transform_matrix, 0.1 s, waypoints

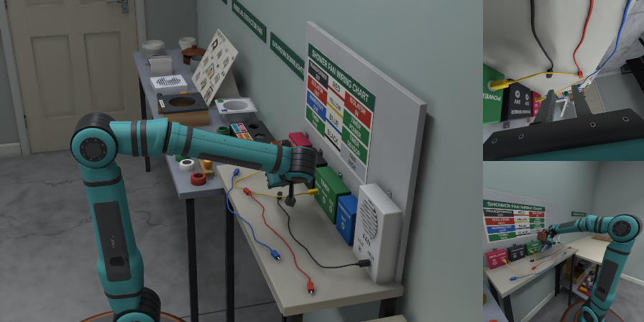R 512 126 87, -12 73 -67, -99 -16 1, 32. Camera 137 -1502 1019, 14 88 -46, 99 -16 0
matrix: 0.103 -0.987 -0.124 0.512 -0.662 -0.161 0.732 0.126 -0.743 0.007 -0.670 0.087; gripper: 0.032

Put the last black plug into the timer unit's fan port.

matrix: -0.067 -0.995 0.074 0.527 -0.667 0.100 0.738 0.154 -0.742 0.000 -0.670 0.077
